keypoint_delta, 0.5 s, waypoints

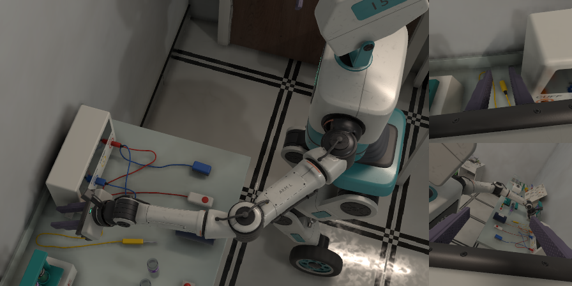R 191 1326 1126, -18 33 -93, -96 -26 9, 128. L -382 1704 658, -78 60 17, 21 0 98, 36. Base. Camera 1779, 2 88 47, 100 -3 0

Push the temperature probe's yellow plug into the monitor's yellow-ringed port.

R500500500 L499554499499500492502500510 B500500500
